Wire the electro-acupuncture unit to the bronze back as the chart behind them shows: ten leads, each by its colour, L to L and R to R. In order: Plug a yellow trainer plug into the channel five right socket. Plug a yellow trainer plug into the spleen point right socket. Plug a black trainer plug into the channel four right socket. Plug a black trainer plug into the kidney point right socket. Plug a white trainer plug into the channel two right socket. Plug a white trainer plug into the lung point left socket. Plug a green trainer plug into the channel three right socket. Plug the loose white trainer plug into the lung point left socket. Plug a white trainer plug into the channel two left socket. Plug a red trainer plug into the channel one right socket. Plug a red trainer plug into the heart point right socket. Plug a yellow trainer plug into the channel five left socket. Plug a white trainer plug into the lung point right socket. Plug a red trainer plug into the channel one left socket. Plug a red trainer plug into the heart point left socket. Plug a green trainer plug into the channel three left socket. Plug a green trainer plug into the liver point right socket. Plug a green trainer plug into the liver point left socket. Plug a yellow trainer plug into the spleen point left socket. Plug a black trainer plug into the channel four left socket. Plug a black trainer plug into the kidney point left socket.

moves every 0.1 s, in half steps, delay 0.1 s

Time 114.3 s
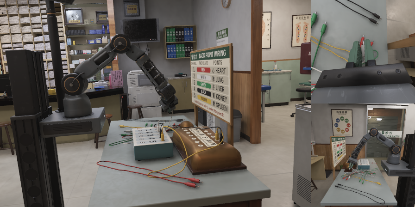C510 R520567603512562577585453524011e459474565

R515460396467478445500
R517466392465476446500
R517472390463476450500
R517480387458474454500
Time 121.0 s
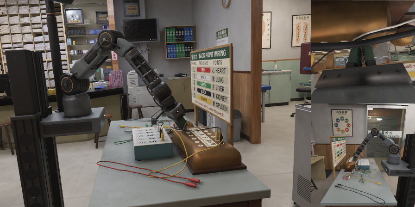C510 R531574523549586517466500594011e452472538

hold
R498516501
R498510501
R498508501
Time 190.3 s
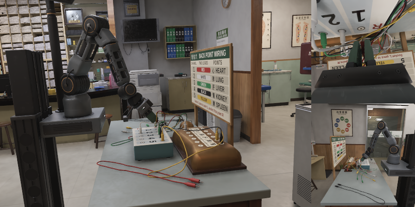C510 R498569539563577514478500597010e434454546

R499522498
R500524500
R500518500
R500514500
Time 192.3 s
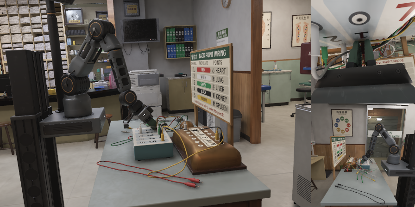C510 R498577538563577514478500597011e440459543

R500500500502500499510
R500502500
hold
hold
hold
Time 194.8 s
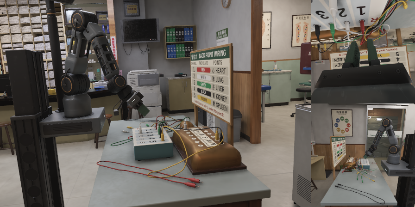C510 R488557537565574515474504596021e420447549

R533472538477454493500
R531482536472444497500
R529490536470440498500
R529494536470440498500
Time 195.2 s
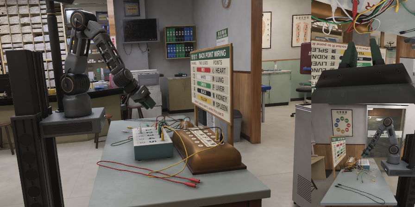C510 R495552545561575524442522579032e418446553

R527498534470440498500
R526500533469440496500
R526502533468440498500
R528502532468442498500
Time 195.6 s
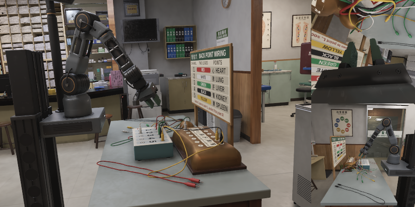C510 R501552553550581531416538538032e422447554

R528504532466442496500
R526506530466442496500
R526508530466442496500
R526508530466442496500
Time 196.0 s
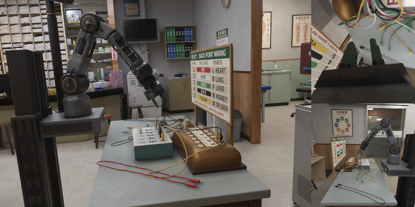C510 R507553560538588528411543488032e428449556

R528508529466444496500
R528510529466444496500
R528512529465442495500
R528512529465442495500
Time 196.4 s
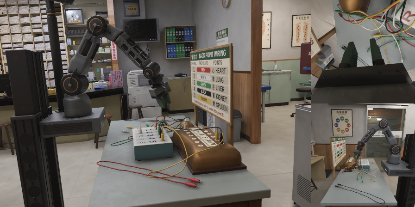C510 R513555566531593519427536441032e434452560

R530512528465444495500
R530512528465444495500
R530514528465444495500
R531514529464444493500
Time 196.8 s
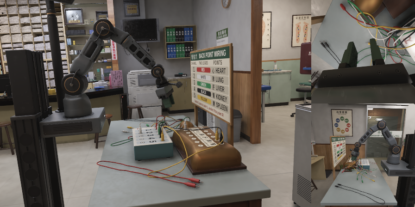C510 R519558572529596506462517409032e439455565

R532516528464444493500
R534516527462444494500
R534518527462446494500
R534520530462446494500
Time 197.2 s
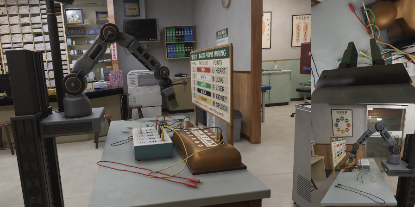C510 R527561578534594492503490401032e445460570

R534522530462444494500
R535522528462444494500
R535524528462446494500
R535528528462446494500
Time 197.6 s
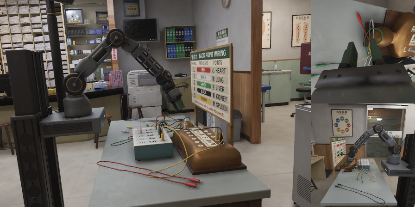C510 R534566585543588481541462417032e450466577

R537532527462444494500
R538536529462444494500
R538544526462446494500
R536554523466452496500
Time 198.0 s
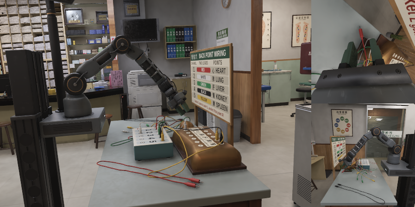C510 R542574591555580477567441455032e456474582

R530562512479472499500
R524566501491490502500
R515550496
R505530493498502501500
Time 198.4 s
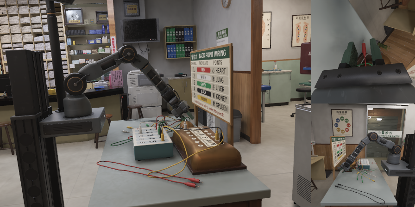C510 R549587593560577476573436477032e463487586

R501512494
hold
hold
hold
R501502489502502499495
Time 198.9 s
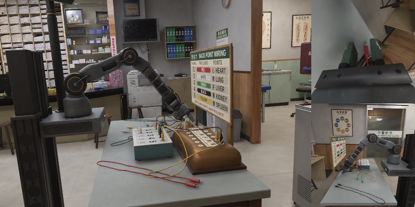C510 R549589592559577475573436476032e464490586

R503504478
R502506473500502500500
R501508476
R502508480
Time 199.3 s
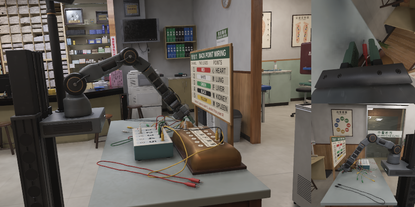C510 R549590588559577475572436475027e465490584

R501508482
hold
R500502497
hold
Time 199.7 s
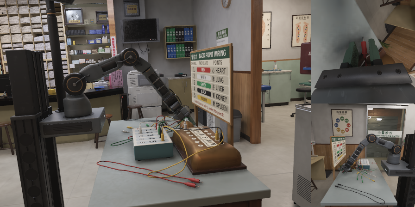C510 R549592585559577474572436475027e466491582

R500500500500500500473
R500498500
hold
hold
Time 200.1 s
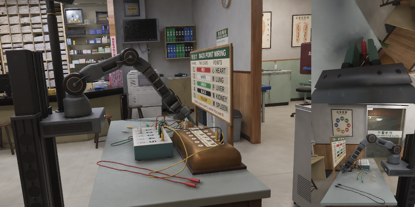C510 R550592585559576474572436475019e466491582

hold
hold
hold
hold
R496486511500496500500
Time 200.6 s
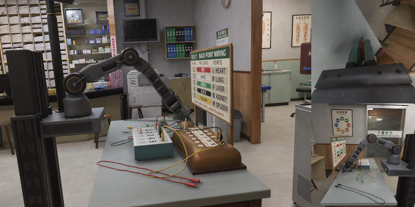C510 R550592585559576474572436475011e466491582

R490472526500492500500
R479466550500482500500
R471470569500472500500
R467478580501468502500
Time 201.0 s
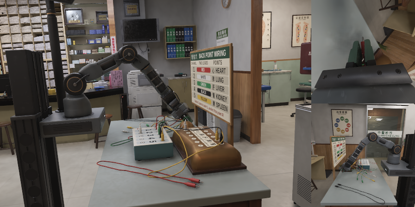C510 R547587591561576479574436480011e463486584

R466484583501470502500
R465490584500470500500
R463494583500472500500
R464498580501478502500
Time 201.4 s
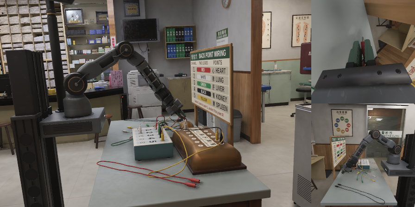C510 R540583609564576493577436498011e458481590

R468498572500484500500
R475498553
R485500532500496500500
R494500515
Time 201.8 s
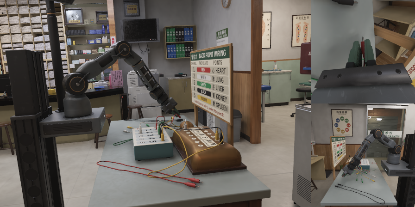C510 R533583624564576501576436507011e454480596

hold
hold
hold
hold
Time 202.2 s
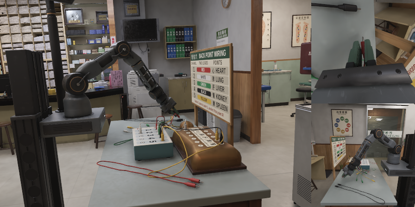C510 R532583626564577502576436508011e453480597

hold
hold
R500480500
R500460500503504500500
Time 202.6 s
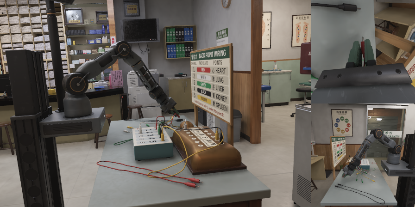C510 R532583626564577502576436508011e453480597

R501442494514518499500
R503436485527534499500
R506436472536546500500
R507444461537554501500
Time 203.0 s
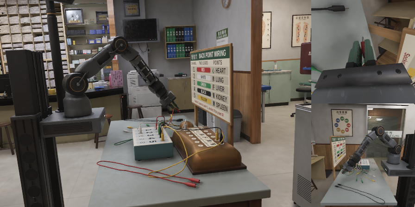C510 R532571624565576502576435491011e449472594

R511454453538556503500
R510462449540556502500
R509468444540556502500
R511470443538556503500
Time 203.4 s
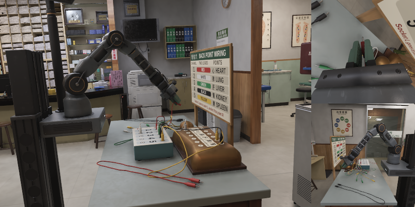C510 R534561615564577498563447443011e446466587

R512474442535558503500
R511478440535558503500
R511482440537558501500
R512484437538556500500
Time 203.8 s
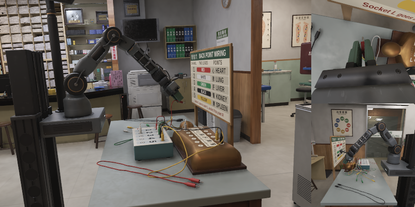C510 R536555602560579494531469410011e445462581

R512486437537556499500
R512486437536558500500
R512490437536558500500
R513492436536558500500
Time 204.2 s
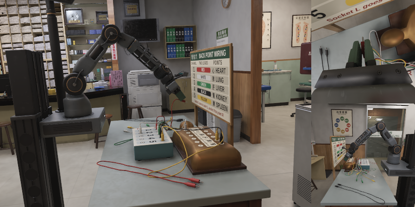C510 R539552588557582491489497401011e445460575

R513492436534558498500
R512494437536558497500
R510496436536558497500
R512498434536556497500
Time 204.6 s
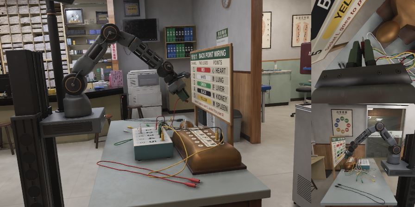C510 R541550574554583490448524418011e446460569

R513498436536556497500
R512500437536558497500
R512502437536558494500
R512502437536558494500
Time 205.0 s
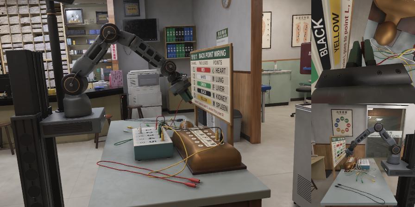C510 R544550560552585491421543457011e447461563

R513504439536556494500
R513506439536556494500
R512508437536556494500
R512508437538556493500
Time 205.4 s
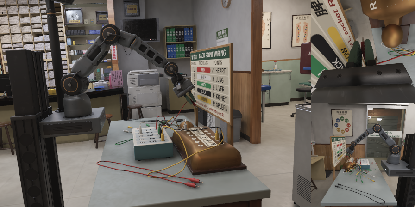C510 R547551546552585492415552507011e450463557

R513512439538556493500
R514514440539556495500
R512516442539556495500
R511518443538556493500
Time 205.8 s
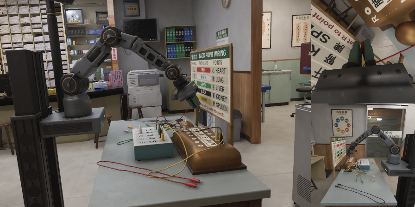C510 R549554533553585495431546555011e452467550

R511522446539556492500
R511528450541554493500
R509532457539552495500
R507534464537548496500
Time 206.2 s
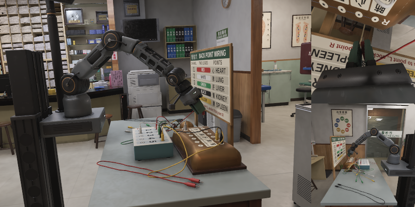C510 R552558521556583498464526590011e455473544

R504532476530538496500
R502528486522526498500
R501520494514516502500
R502512499508510501500
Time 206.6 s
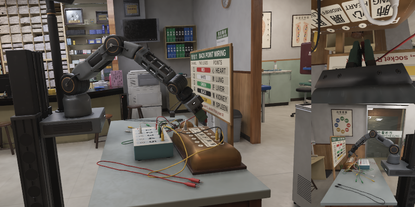C510 R553565515557582501492504600011e458478540

R500508500
R500502500502502499500
R500500500
hold
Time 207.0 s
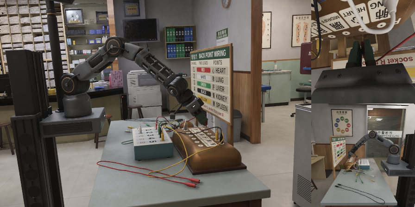C510 R553567515557582501497500600011e459480539

R498502501
R497510502
R497518502
R498520504501500502500
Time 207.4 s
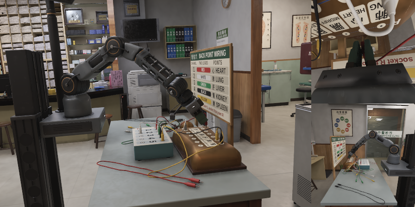C510 R553568515558582501497500600011e459480539

R500518503
R498516501
R500514500
R500510500
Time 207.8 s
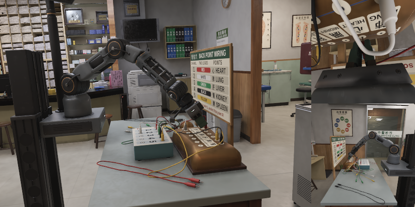C510 R553572516557582502497500600011e460482539

hold
hold
hold
R500516500
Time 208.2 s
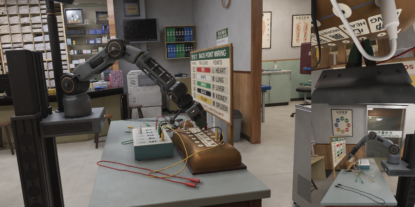C510 R553573516557582502497500600011e460482539

R500528500
R500532500
R500536500
R500530500
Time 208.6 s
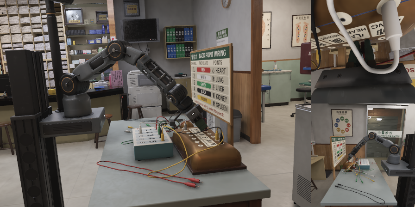C510 R553575516559581502497500600011e461484538

R497526500
R497512500
R497498500
R498496501
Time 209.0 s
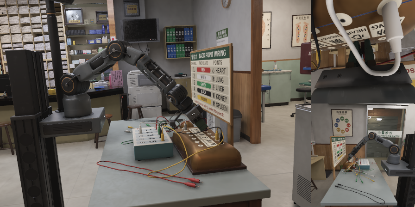C510 R553575516558581502497500600011e461484538

hold
hold
R500498500
R499502498500500500511
hold
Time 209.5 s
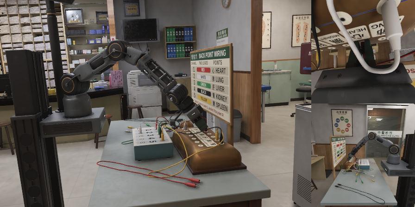C510 R553575516557582502497500600011e461484538

hold
hold
hold
hold
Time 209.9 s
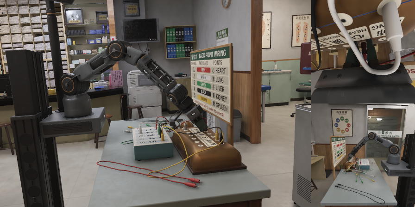C510 R553576516557582502497500600022e461484538

R498496501
R491484502
R480468501
R469450499
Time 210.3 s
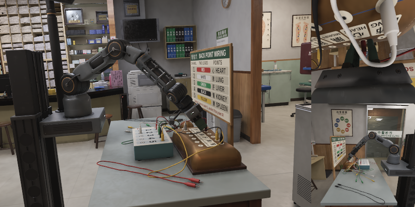C510 R551573516557582502497500600022e460482538

R463436499502502499514
R464428506509508498500
R466428515522518498500
R465434536536528500500
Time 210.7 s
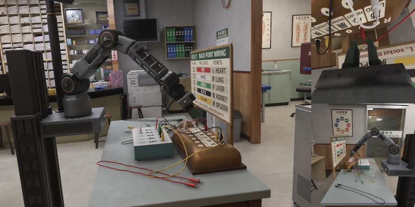C510 R544559517558581503502495600022e452471540

R461444557548536503500
R459460574553538506500
R458474582556536509500
R456486586557534514500
